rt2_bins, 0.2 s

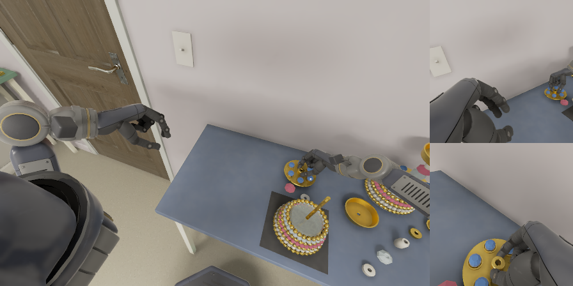R 572 -137 28, -17 41 -90, 93 38 0, 7, tips 14 31 124, 15 62 125, 6 44 71, -10 40 62, -21 39 56. L 342 262 282, 17 -54 -82, -94 17 -30, 19, tips 15 -30 124, 24 -64 125, 6 -64 125, -10 -40 66, -21 -40 59. Base. Camera 106 28 628, 60 23 -76, 36 -93 0

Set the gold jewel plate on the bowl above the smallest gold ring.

0 128 129 141 128 128 128 255 128 128 128 128 128 128 128 128 127 128 128 127 128 128 127 128 128 128 128 128 128 203 128 128 128 128 128 128 128 128 128 128 128 128 128 128 128 128 128 128
